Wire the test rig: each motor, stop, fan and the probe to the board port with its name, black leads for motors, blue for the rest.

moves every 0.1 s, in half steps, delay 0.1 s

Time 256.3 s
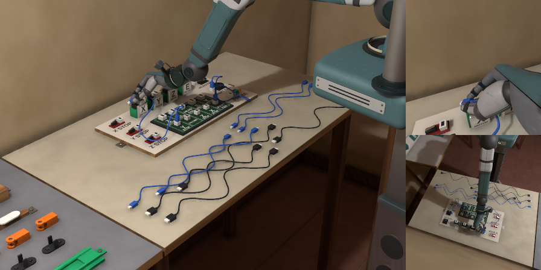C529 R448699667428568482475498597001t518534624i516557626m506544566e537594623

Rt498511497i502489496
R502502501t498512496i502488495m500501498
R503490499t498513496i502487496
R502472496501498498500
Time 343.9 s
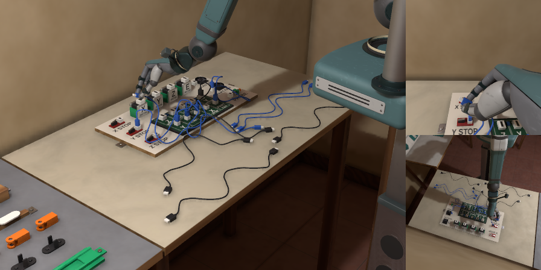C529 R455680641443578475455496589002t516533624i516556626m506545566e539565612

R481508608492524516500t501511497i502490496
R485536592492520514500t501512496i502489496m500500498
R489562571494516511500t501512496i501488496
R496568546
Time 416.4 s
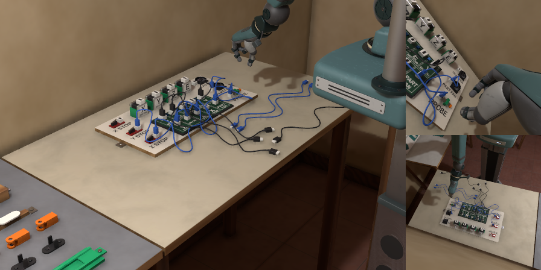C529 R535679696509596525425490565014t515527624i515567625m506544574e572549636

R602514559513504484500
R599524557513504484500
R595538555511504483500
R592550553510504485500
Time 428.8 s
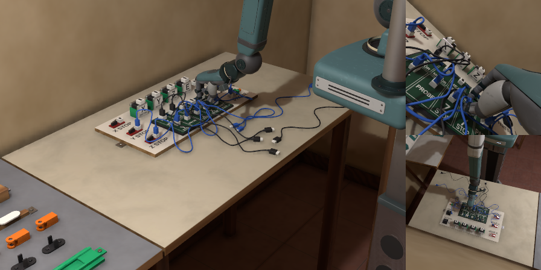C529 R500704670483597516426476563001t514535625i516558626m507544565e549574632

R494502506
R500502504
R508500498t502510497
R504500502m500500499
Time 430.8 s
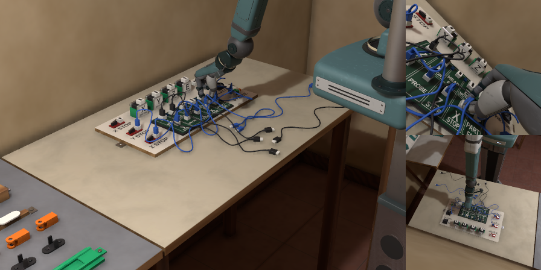C529 R502703674500600506423497564000t516536625i516558626m507545563e551569633

R504508505494510503500
R501510503494508503500
R499512502501498498500
hold
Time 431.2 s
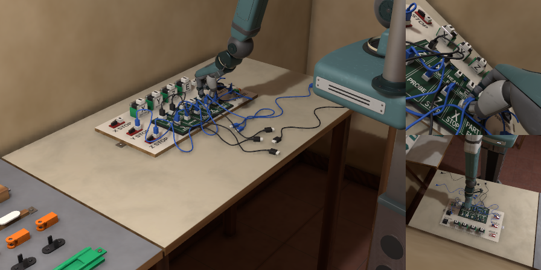C529 R502703674500600504424497565000t516536625i516558626m507545563e552570633

hold
hold
R503508504498502499500t502527489i505473488m500500501
R503510504497502501500t504540479i508461477
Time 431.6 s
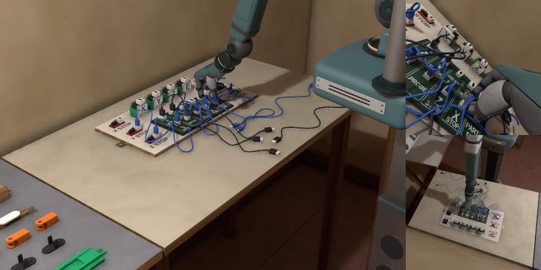C529 R502703674501600505423497564000t516536625i516558626m507545563e551570633

R504512502501498498500t505543475i509457472
R504514502m500500499
R504516502497504501500t505543475
R505518503494510503500
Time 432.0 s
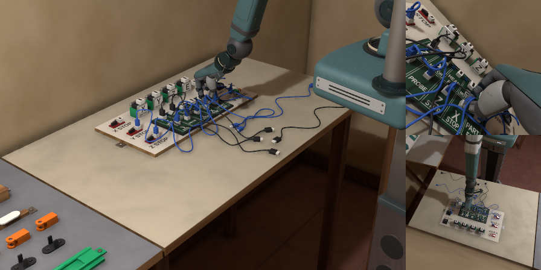C529 R502703674501600506423497563000t516537625i516557626m507545564e551570633

R505520503497502501500
R503518499505492496500
R503518499
R504522500498502499500
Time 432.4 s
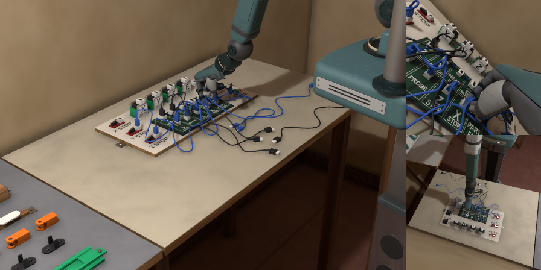C529 R502704674500600506423497563000t516537625i516557626m507545563e551571634

hold
hold
hold
R502512501497504501500t505539479i508461476m499500501
R500504500495506502500t502522490i504477489m499499505
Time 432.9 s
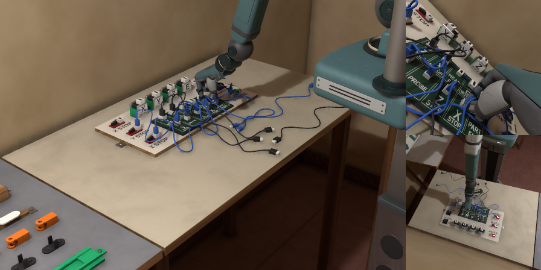C529 R502705674499600505424496565000t516537624i516557626m507545563e551572634

R500498500t500500498i500499497m499499509
R500492500t500492500i499507499m500499506
R500476500t500492500i499508499
R503458499t501492500i499507500m500500502
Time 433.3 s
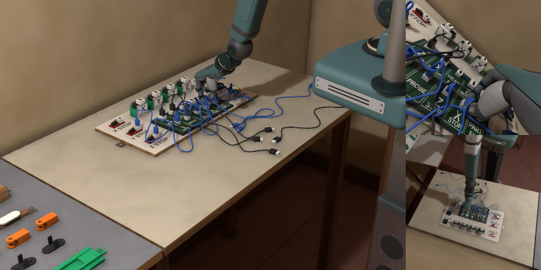C529 R502704674499600502426498567002t515534624i516559625m506544570e551571633

R505442498i500503500m500500502
R507428495m500500502
R516414488m500500502
R530410477501498498500t500501500
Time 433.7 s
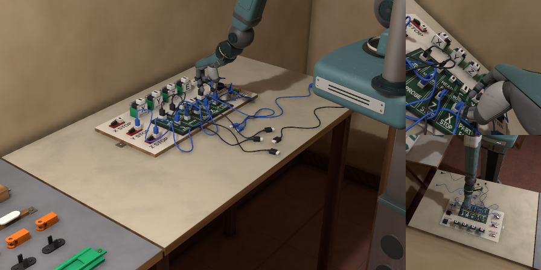C529 R503693674499600503426497567012t515527624i516565625m506544572e554561631

R553434460503494495500t500502501
R571472447503494495500m500500501
R576518443503494495500
R568552448503494495500
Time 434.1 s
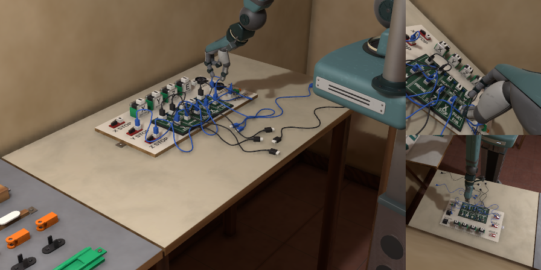C529 R513680666501600505424498565011t516528625i516565625m506544574e561547625

R557580458503494495500
R546592465
R535584473501498498500
R526566482501498498500
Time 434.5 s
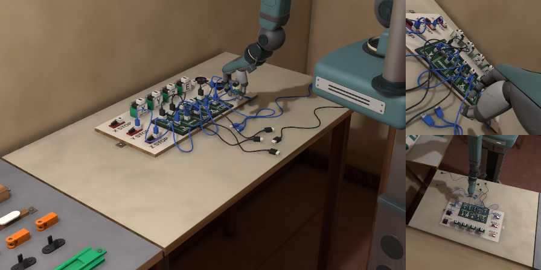C529 R525694657503600507422499562011t516529625i516565625m506544574e558554629

R515538490
hold
hold
hold
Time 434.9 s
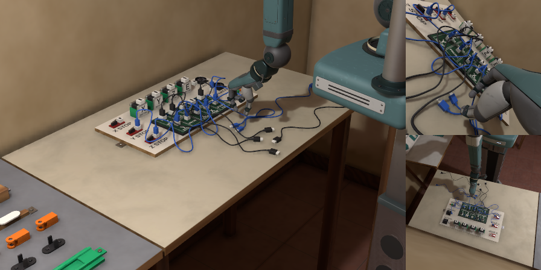C529 R528703655504600507421499561011t516529625i516565625m506544574e555562632

R497502501496506503500
R497506501494514508500
R495510502489522512500
R495512502487528516500
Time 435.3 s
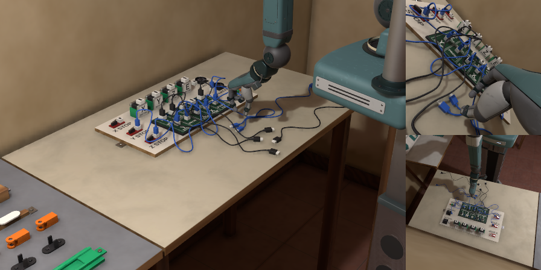C529 R528703655502600505424498565011t516529625i516565625m506544574e555563633

R495512502486530518500
R495512502486530518500
R493514501486530518500
R493516501486528518500
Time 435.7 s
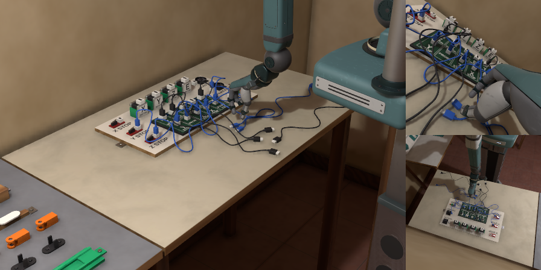C529 R526706655490599496439498579011t516529625i516565625m506544574e554566634

R496520500489522512500
R498522499494514508500
R500520500497508505500
R500518500
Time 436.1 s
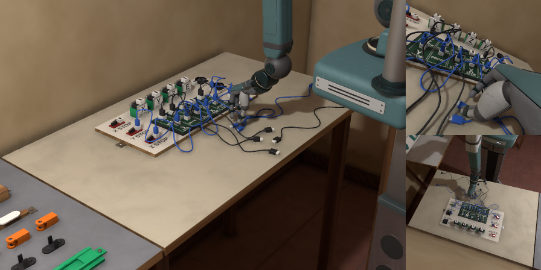C529 R524709654480597490452499588011t516529625i516565625m506544574e553571635

R497512505
R496506507
R497504510
R498502508
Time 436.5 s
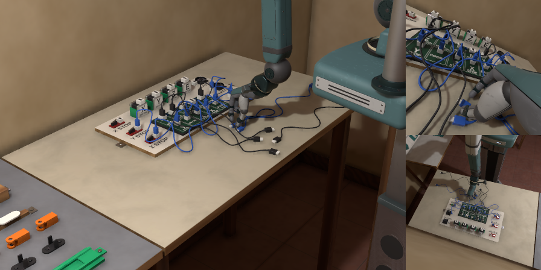C529 R524712655479597490453499588011t516529625i516565625m506544574e552574636

R499502502
R502500496
hold
R501502498
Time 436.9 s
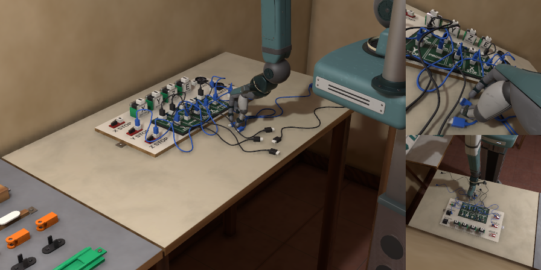C529 R524713656479597490453499588011t516529625i516565625m506544574e552574636

R500504500
R500506500
hold
Rt499501499
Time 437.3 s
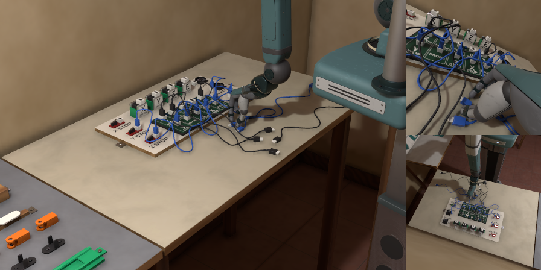C529 R524713655479597490453499588010t516529625i516565625m506544574e552575636

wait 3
Rt499504500i500497500
hold
hold
Rt499505500i500497500
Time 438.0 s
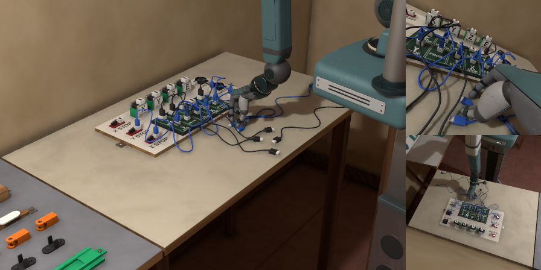C529 R524713655479597490453499588009t516530624i516563625m506544574e552575636

Ri500497501
Rt500505500
Rt499506499i500496500
Rt500507500i501494500
